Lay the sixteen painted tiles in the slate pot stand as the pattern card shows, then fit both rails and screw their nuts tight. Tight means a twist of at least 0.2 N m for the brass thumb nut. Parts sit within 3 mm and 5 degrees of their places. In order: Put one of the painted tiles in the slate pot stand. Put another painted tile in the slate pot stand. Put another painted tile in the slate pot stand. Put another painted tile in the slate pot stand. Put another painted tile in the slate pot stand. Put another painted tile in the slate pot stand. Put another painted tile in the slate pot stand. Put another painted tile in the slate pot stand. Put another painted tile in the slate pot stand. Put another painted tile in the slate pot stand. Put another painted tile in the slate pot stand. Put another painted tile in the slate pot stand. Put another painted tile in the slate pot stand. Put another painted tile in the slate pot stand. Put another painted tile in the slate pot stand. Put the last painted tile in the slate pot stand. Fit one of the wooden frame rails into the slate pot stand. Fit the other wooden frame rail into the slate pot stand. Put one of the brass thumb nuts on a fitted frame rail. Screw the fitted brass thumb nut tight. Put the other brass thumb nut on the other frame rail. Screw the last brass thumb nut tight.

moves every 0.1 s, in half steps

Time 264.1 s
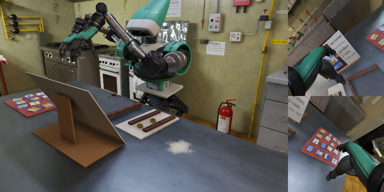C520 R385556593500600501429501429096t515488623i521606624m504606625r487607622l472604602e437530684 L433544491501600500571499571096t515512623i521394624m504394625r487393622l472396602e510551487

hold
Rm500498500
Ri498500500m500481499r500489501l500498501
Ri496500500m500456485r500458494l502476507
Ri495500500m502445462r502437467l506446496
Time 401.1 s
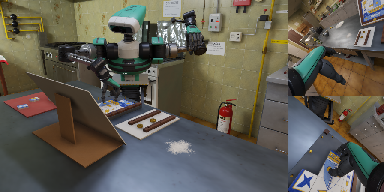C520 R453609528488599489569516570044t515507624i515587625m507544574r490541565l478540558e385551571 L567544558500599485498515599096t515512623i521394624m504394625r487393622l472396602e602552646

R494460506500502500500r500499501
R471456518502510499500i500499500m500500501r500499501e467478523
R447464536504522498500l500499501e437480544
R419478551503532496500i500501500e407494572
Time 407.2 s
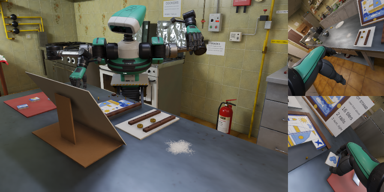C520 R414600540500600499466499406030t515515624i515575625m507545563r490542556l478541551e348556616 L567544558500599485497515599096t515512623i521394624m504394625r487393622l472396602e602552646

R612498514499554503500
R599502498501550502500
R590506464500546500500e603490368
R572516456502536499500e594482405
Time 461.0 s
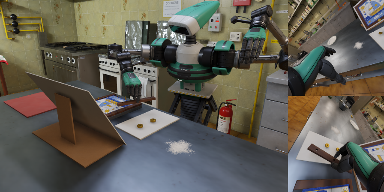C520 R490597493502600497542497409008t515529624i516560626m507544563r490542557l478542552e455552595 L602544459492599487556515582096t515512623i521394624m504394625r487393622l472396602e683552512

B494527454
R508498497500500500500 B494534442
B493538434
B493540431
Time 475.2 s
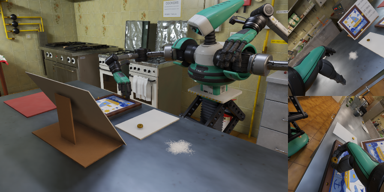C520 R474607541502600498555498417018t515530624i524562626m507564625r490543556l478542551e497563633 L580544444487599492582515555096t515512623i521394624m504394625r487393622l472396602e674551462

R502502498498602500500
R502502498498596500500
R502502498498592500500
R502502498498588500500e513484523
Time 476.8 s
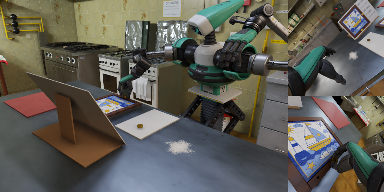C520 R473607540496600503407495537017t517530624i524560625m506564625r490543556l478542551e493562615 L580544443487599492582515555096t515512623i521394624m504394625r487393622l472396602e674551462

Rt501510498i499495499m500495499
R500502500500502500500t500507498i499497499m500497499
R502502502500508500500t500502500i500499500m500499500e498492496
R502502504498508498500t500499500i500501500m500501500e498486498
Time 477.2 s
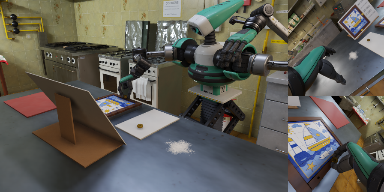C520 R473607540496600503409495540019t516529624i524562626m506565625r490543556l478542551e493561614 L580544443488599492582515555096t515512623i521394624m504394625r487393622l472396602e674551462

R502504504498496498500t500499500i500501500m500501500e499484508
R502502502500474498500t500498499i500502499m500502499e502486526
R502500502500448500500t500498500m500503500
R502498502500424500500t500494500i500508500m500506500r500499502l500499501
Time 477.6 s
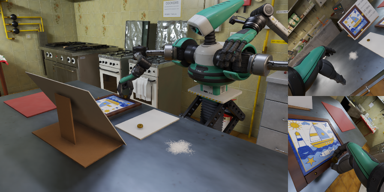C520 R474608541497600502401497515024t516527624i524564625m506567625r490543556l478542551e494558620 L580544443487599492582515555096t515512623i521394624m504394625r487393622l472396602e674551462

R502500502500404498500t499495500i500508500m500504500r500497503l501497503
R500500502500390498500t499497500m500503500r500499505l501498505
R500498502498384500500i500502500r500499503
R500496502498386500500r500500502
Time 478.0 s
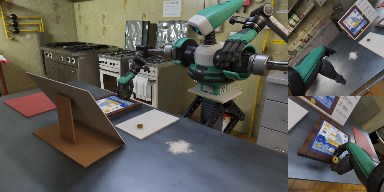C520 R474608541498600502421500439034t516522624i524572625m506571625r490541561l479539556e499558639 L580544444487599492582515555096t515512623i521394624m504394625r487393622l472396602e674551462

R498496504498396500500r500501503l500500502
R496496502496406498500r500501504
R496498500496410498500l500500502
R496498500498410500500r500500502l500500502
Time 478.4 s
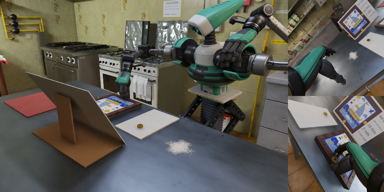C520 R474608541500600500480500402034t516523624i524572625m506571625r490542564l478539558e502559646 L580544443487599492582515555096t515512623i521394624m504394625r487393622l472396602e674551462

R498498500498408500500r500499501e484504471
R498500500500402498500
R498498500500394498500r500499501
R498498498500388496500r500499501
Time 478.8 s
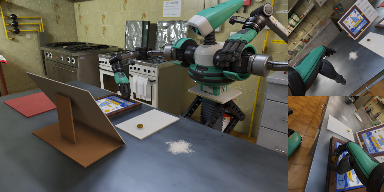C520 R473608542501600500552500415034t516523624i524571625m506571625r490541566l478539559e498561636 L580544444487599492582515555096t515512623i521394624m504394625r487393622l472396602e674552462

R500498498500388496500e471504394
R500498496500400498500
R500498498500420500500e486488413
R502500500502454498500
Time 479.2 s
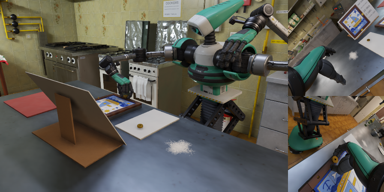C520 R473608541502600500594498465034t516523624i524571625m506571625r490540566l478539559e493561616 L580544443487599492582515555096t515512623i521394624m504394625r487393622l472396602e674552462

R500496500502484500500
hold
hold
hold
hold
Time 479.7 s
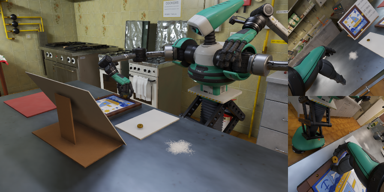C520 R473608541502600501595498468034t516523624i524571625m506571625r490540566l478539559e493560613 L580544444487599492582515555096t515512623i521394624m504394625r487393622l472396602e674552462

R502500500500494500500t499505500i500494500m500494500
R502500500500492500500t499507500i500492500m500493500
R502500500500504500500t500510498i499495499m500496499r500500499
R502500500500522500500t500500501i500498500m500499500r499500500
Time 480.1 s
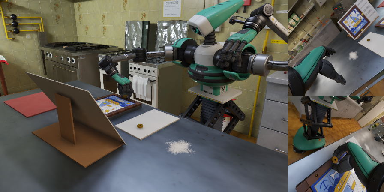C520 R474608541502600501595498469022t515528624i524565625m506565625r490540566l478539559e493561613 L580544443487599492582515555096t515512623i521394624m504394625r487393622l472396602e674552462

R502500502500548500500t500499500i500498500m500498500r499500500
R502498504498572500500t502515496i499492498m500493498r500500499l501500499
R502498504498594500500t504531488i498484495m500485494r501500497l501500497e520494598
R502498502498608500500t505538482i497481492m499482491
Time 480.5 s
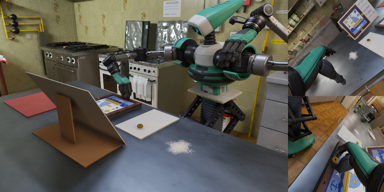C520 R474608541502600501569499427018t514531624i524563625m506564625r490540565l479539558e495561628 L580544443487599492582515555096t515512623i521394624m504394625r487393622l472396602e674552462

R504498502498608500500t505535483i497482493m499482491r500500497
R504498500498604502500t506534484i497482493m499481491r500500497l501501498
R502496498498598502500t506532486m500482492l501501498
R502496498498590500500t506530487i497484494m500483493r500500497l500501498
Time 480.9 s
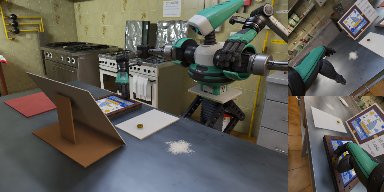C520 R474608541500600500507500400016t513532623i524562625m506564624r490540562l479540555e501559644 L580544443487599492582515555096t515512623i521394624m504394625r487393622l472396602e674551462

R502498498498588500500t506527489i497486495m500485494r500500497l500500498e511484521
R504498498498588502500t505524491i497488496m499487495l500500498
R504498496500590502500t505521492i497489496m499488495r500501497l500501498e491506485
R502498496500598500500t505519494i497490497m499488495
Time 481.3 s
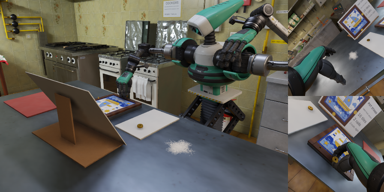C520 R474608541499600500438499422017t513532623i524562625m506564625r490540558l479540552e502557645 L580544444488599492582515555096t515512623i521394624m504394625r487393622l472396602e674552462

R500498496500610500500t505517494i498490497l500501499
R500498496500616502500t504518494r499501499l500501499
R500498496502616502500e465494393
R500498496502606502500t504521493i498488496m500488495r499502499
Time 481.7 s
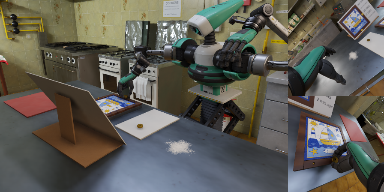C520 R474608541498600500400498493017t515531624i524563625m506564625r490542556l478542551e495558628 L580544444488599492582515555096t515512623i521394624m504394625r487393622l472396602e674551462

R500498498502590502500t504522492i498487496e482494409
R500498500502560502500i498488496
R500496500502526500500
hold
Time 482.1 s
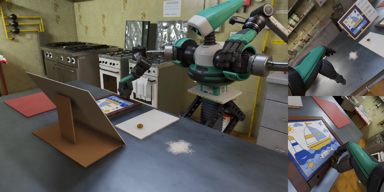C520 R474608540497600501407497538017t515531624i524562625m506564625r490543556l478542551e493558616 L580544443488599492582515555096t515512623i521394624m504394625r487393622l472396602e674552462

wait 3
Rt503521493
R500496500
hold
hold
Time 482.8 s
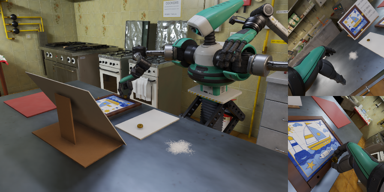C520 R474608540497600502407497538017t515531624i524562625m506563625r490543556l478542551e493558615 L580544443488599492582515555096t515512623i521394624m504394625r487393622l472396602e674552462

R500496500500498500500t502514496i499493498m500493497
R502496500500494500500t501503499i500498499m500498499
R502496500500486502500t500499500i500501500m500501500
R500496500500474500500t500499500i500501500m500501500e502488524
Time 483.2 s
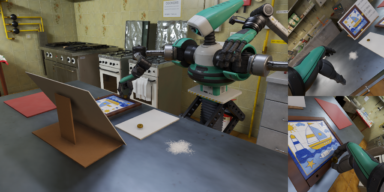C520 R474608540497600502405496530021t515529624i524564625m506565625r490543556l478542551e493558617 L580544443488599492582515555096t515512623i521394624m504394625r487393622l472396602e674552462

R502496502500452500500t500498500i500502500m500502500
R502498502500430500500t500498500i500503500m500502500
R502502504500408500500t500494500i500507500m500506500r500499502l500499501
R500502504500392498500r501497503l500500503e533498600
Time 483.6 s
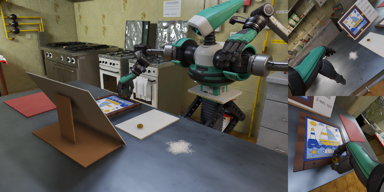C520 R474608541497600501404498474029t515525624i524569625m506569625r490542557l478542551e496557630 L580544443487599492582515555096t515512623i521394624m504394625r487393622l472396602e674552462

R500500504500390500500r500498506l500499503
R502498504500392500500r500499504l501498506
R502502502500400498500
R498500502498408498500r500500502l500500503
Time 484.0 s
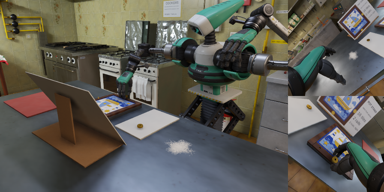C520 R474608541499600501449500414034t515522624i524571625m506572625r490540562l479539557e502557645 L580544444487599492582515555096t515512623i521394624m504394625r487393622l472396602e674551462

R496500502496410498500m501500500r500500502l500500502
R496500502498410498500r500500502
R498498500498410500500r500500502e484504471
R500500500500402498500r500500502
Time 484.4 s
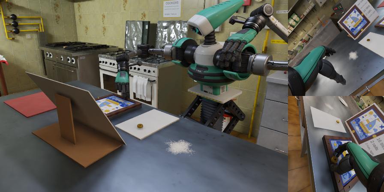C520 R474608541499600500515500401034t515522624i524571625m507572625r490540564l478540559e501558643 L580544444487599492582515555096t515512623i521394624m504394625r487393622l472396602e674551462

R498500500500392498500r500500502l501499501
R498500498500386498500
R500500498500386498500e469506390
R502500498502396498500
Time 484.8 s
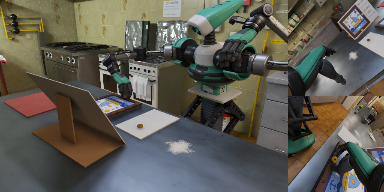C520 R473608541501600499583499444034t515522624i524571625m507572625r490540566l479539560e494560625 L580544443487599492582515555096t515512623i521394624m504394625r487393622l472396602e674552462

R502498498502410498500
R502500500502444498500
R500500502502478500500
hold
